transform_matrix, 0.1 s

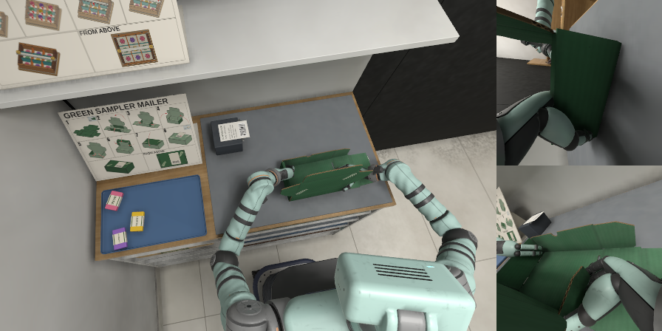R 454 -179 35, -35 86 -38, 89 18 -42, 52, tips 17 -7 103, 13 78 106, 5 37 63. L 538 14 32, 59 -10 -80, 4 99 -9, 8, tips 12 -27 104, 17 -47 103, 4 -47 103. Base. Camera 164 220 1060, 37 -7 -93, -18 -98 0
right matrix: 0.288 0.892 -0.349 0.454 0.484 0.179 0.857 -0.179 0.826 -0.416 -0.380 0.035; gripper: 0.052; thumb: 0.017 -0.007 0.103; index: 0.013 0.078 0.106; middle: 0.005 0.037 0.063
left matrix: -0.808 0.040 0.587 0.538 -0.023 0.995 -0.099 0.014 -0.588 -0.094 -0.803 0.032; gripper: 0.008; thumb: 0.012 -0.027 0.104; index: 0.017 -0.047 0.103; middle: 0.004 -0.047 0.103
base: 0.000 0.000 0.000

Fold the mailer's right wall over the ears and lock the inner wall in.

right matrix: 0.317 0.878 -0.357 0.454 0.503 0.164 0.849 -0.180 0.804 -0.449 -0.390 0.027; gripper: 0.054; thumb: 0.018 -0.005 0.103; index: 0.002 0.081 0.104; middle: 0.006 0.037 0.062
left matrix: -0.787 0.080 0.611 0.540 -0.010 0.990 -0.143 0.018 -0.616 -0.119 -0.778 0.020; gripper: 0.000; thumb: 0.014 -0.040 0.100; index: 0.018 -0.046 0.103; middle: 0.004 -0.047 0.104
